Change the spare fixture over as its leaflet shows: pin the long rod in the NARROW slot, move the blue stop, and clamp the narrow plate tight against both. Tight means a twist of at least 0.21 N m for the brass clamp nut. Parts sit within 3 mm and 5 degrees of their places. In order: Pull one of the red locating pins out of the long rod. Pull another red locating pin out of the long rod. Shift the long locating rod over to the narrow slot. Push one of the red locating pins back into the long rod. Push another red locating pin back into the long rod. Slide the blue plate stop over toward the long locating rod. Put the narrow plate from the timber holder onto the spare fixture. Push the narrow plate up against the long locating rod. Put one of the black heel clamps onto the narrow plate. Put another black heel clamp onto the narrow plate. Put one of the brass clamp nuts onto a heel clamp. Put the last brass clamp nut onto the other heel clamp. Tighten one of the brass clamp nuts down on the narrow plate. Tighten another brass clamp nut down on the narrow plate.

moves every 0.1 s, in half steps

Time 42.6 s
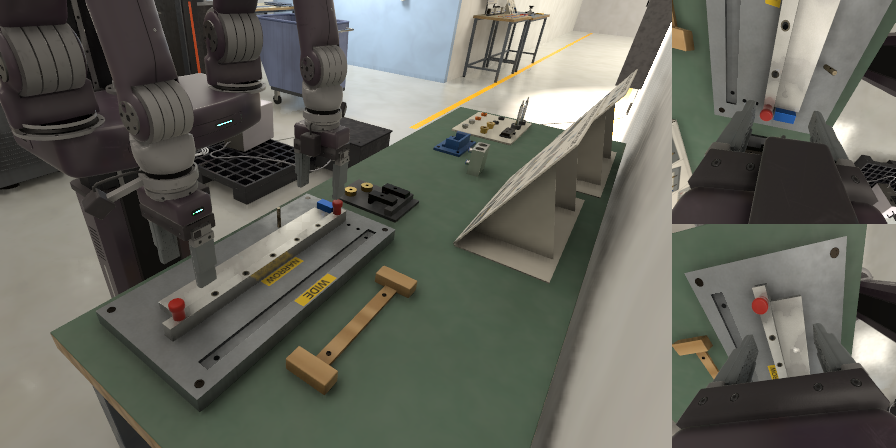C532 R453594366501600500419501559063e432475383 L500593429501600499413501550066e480474452

R449416460 L548454545501440502500
R427418440501500502486 L561482555501424502492
R413434429 L565496561502418499500
R410452430501500502494 L567498562502416499492
R425474442 L565498563502416499500
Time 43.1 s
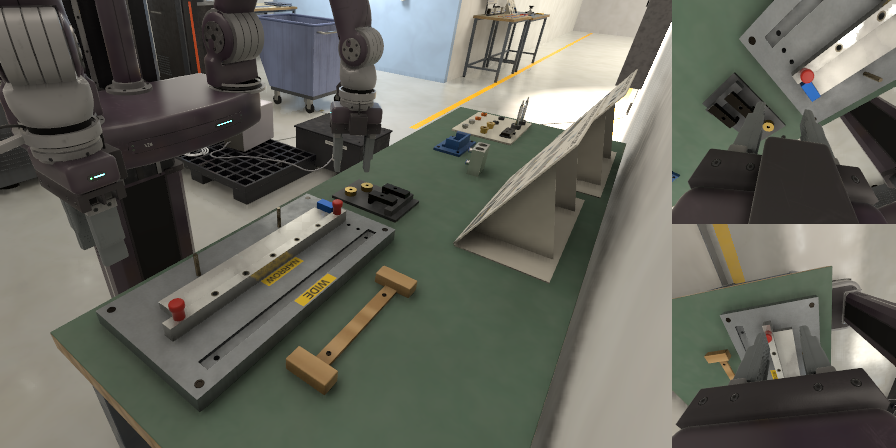C532 R434577350502600500419501559042e412464384 L517588444499600499402499483050e486471463

R447490461 L565500563502416499492
R472498481 L568500564502414499500
L565500563502418499495
L552500552501432498500
R498498501 L538500537501450498500
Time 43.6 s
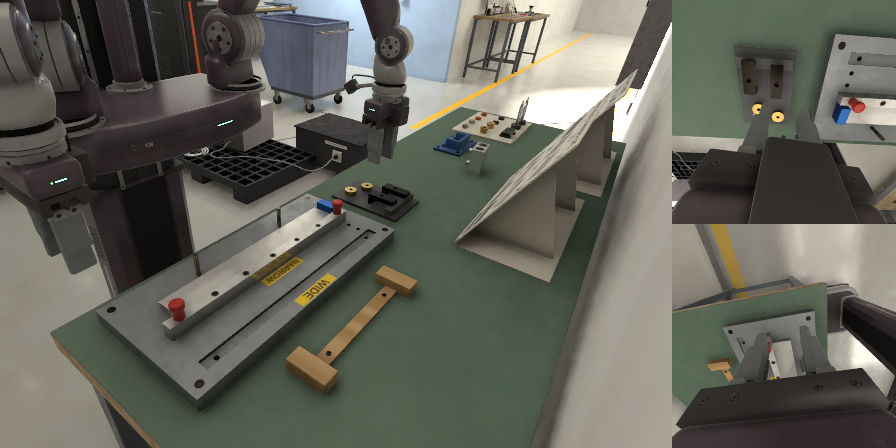C532 R429576346500600500419500559042e409463382 L533589458500600499435499424037e495474472

L521498521501472498500
hold
hold
L498500501500500500500
L499500502
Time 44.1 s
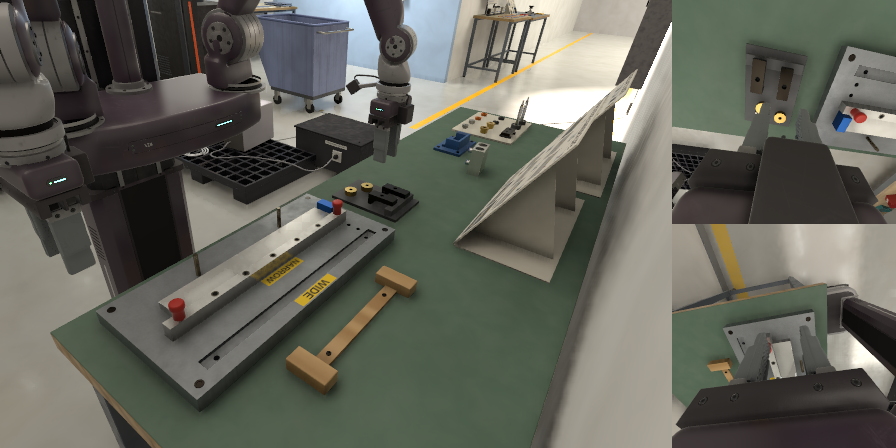C532 R429576346500600500419500559042e409463382 L535589459500600500442500419037e496474473

hold
R498500501
R498508501e501510498 L498508501e502508499
R498524501e500524500 L498524501e502524499
R498540501e501538498 L498540501e504540499
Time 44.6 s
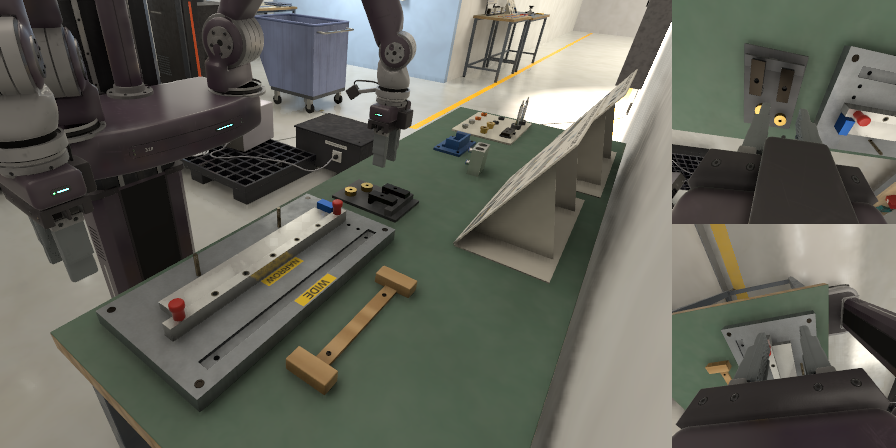C532 R429580346500600500419500559042e409466382 L534593459500600500442500419037e497477473

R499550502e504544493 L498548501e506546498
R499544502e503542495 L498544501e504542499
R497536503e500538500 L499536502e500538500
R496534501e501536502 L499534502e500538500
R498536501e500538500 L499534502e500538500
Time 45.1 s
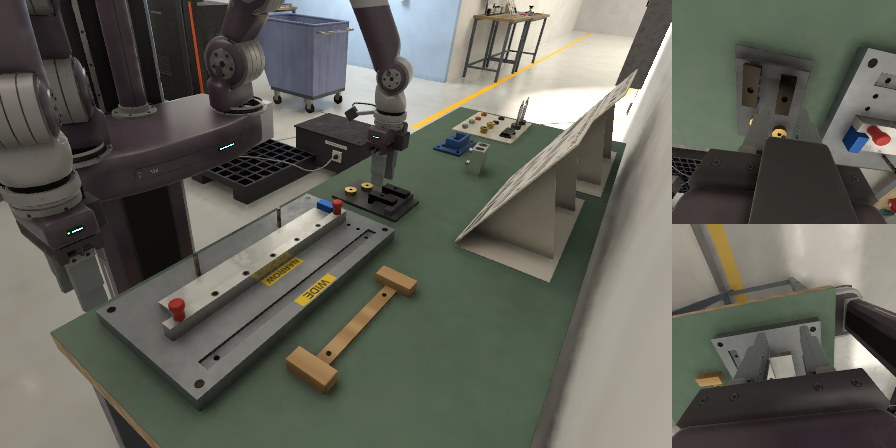C532 R428592346500600500419500559042e409477381 L535604460500600500442500419037e498488473

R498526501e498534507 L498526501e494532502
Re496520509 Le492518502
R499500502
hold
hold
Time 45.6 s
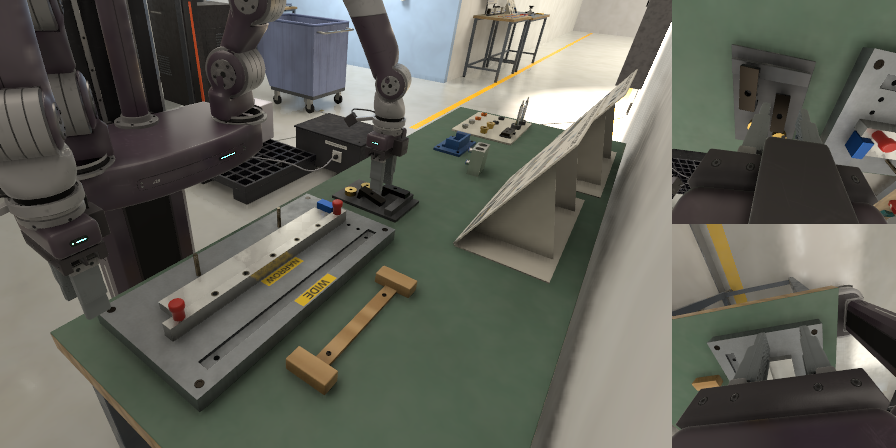C532 R429594346500600500419500559042e409481382 L534606459500600500442500419037e496492473

hold
L497506503503500503500
L493510506504500507500
L490506509507500510500
L487502512510502512497
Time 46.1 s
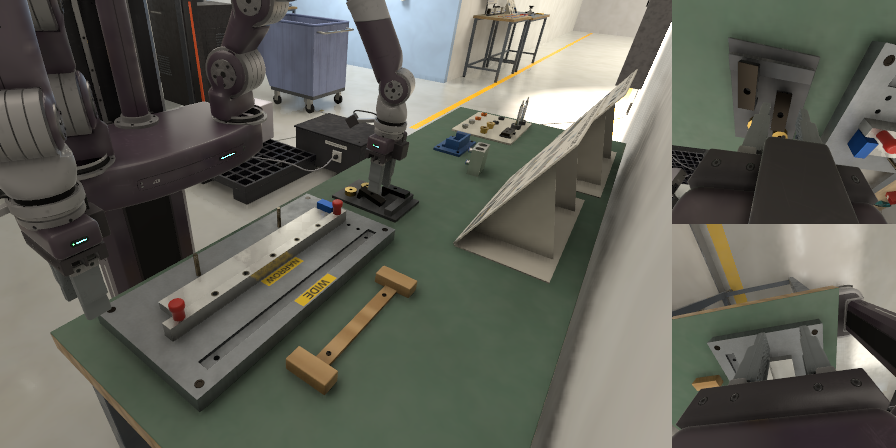C532 R429594346500600500419500559042e409481382 L533608460495600503442500419037e498494472

L487498512510502514500
L485498513510500514500
L485498513510500514500
L487498512510502514500
L488498510510502512500
